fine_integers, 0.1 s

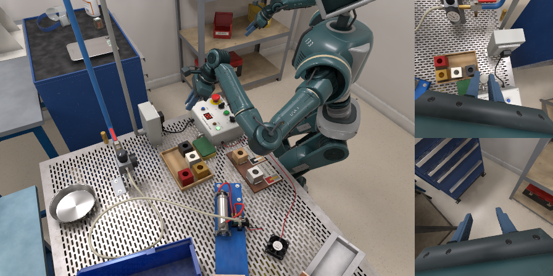R 461 -437 128, 63 10 -77, 17 -99 1, 53. L 477 384 219, 44 23 -87, 47 -88 0, 19. Base. Camera 140 1112 892, 23 -64 -73, -94 -35 1
46109,-43652,12753,-28957,-2448,-10491,5281,47729,38441,21934,-28339,-7030,-7550,1869,0,0,0

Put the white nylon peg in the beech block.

46111,-43658,12787,-28952,-2444,-10513,5281,47727,38440,21992,-28328,-7033,-7550,0,494,-1603,1026
